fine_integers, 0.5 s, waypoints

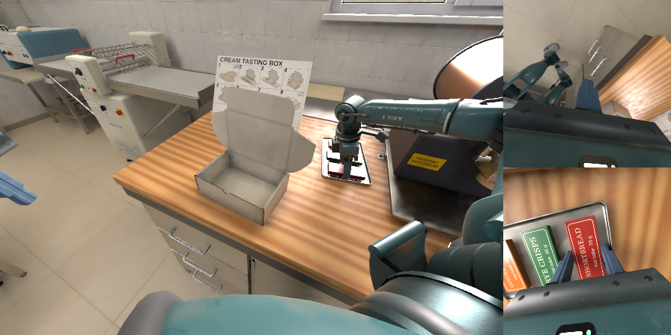R 401 -520 22, -16 -19 -97, -76 65 0, 50. L 468 245 183, -2 -19 -98, 86 -51 8, 0. Base. Head -25 41. Camera 106 -35 441, 68 -31 -66, -42 -91 0
40100,-52047,2177,12193,-26408,1544,4968,46826,24495,18258,25892,14668,-1683,0,0,0,0,-4288,7211

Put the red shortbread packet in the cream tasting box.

40044,-51912,4776,12197,-26405,1538,3823,46822,24495,18256,25892,14668,-1684,0,0,-8,2,-4285,7212
